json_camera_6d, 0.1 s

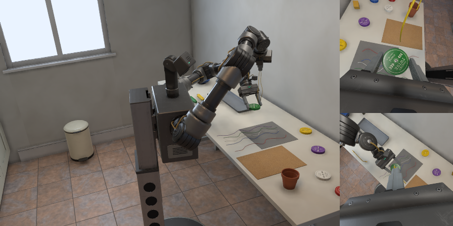R 476 -237 1728, 24 51 83, 95 7 -31, 0. L 482 -45 1882, 26 91 -31, -95 19 -23, 69. Base. Camera 1019, -7 -90 -43
{"right": {"position": [0.476, -0.237, 1.728], "rotation": [0.214, -0.859, 0.466, 0.948, 0.067, -0.311], "gripper": 0.000}, "left": {"position": [0.482, -0.045, 1.882], "rotation": [0.153, -0.358, -0.921, -0.953, 0.194, -0.234], "gripper": 0.069}, "base": [0.000, 0.000, 0.000]}

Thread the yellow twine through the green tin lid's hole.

{"right": {"position": [0.476, -0.236, 1.728], "rotation": [0.214, -0.859, 0.466, 0.948, 0.067, -0.311], "gripper": 0.000}, "left": {"position": [0.481, -0.038, 1.861], "rotation": [0.153, -0.359, -0.921, -0.953, 0.194, -0.234], "gripper": 0.055}, "base": [0.000, 0.000, 0.000]}
